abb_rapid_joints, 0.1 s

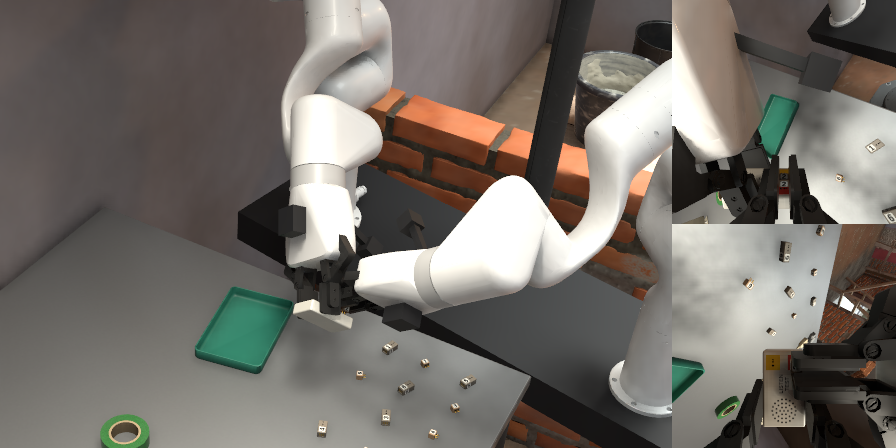R joints 91 -10 -51 141 24 -7 -155, 512 -5 137, 58 53 -61, 0 76 66, 39. L joints 42 -4 -22 125 57 55 -154, 478 33 141, 0 -76 -65, -63 51 -59, 9. Camera 1427 665 1108, -65 -47 -60, -62 78 7
T_ROB_R: MoveAbsJ [91.1,-9.6,-51.1,140.7,24.4,-7.5,-155.2], vmax, fine, tool0;
T_ROB_R: g_MoveTo 39.2;
T_ROB_L: MoveAbsJ [41.8,-4.5,-21.6,124.8,57.1,55.4,-153.7], vmax, fine, tool0;
T_ROB_L: g_MoveTo 9.0;

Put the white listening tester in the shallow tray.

T_ROB_R: MoveAbsJ [91.2,-9.7,-51.1,140.7,24.4,-7.5,-155.2], vmax, fine, tool0;
T_ROB_R: g_MoveTo 29.4;
T_ROB_L: MoveAbsJ [41.7,-4.1,-21.8,124.6,57.3,55.7,-154.0], vmax, fine, tool0;
T_ROB_L: g_MoveTo 0.0;
